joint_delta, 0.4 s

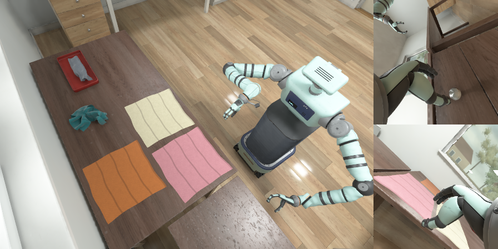R joints 68 65 -31 135 69 -109 104, 553 -171 952, 42 6 -91, 91 1 42, 52, tips 13 7 105, 18 72 105, 3 72 105. L joints 53 81 -85 93 -87 -59 133, 585 354 719, 96 3 -27, -13 92 -36, 60, tips 13 -3 104, 18 -75 105, 3 -75 105. Torso joints 122. Base. Camera 1154 199 1965, -31 -39 -87, -84 55 5

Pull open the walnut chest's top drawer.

R500500500500500500500499t500500500i500500500m500500500 L503494495482481496505499t500500500i500500500m500500500 B500500500
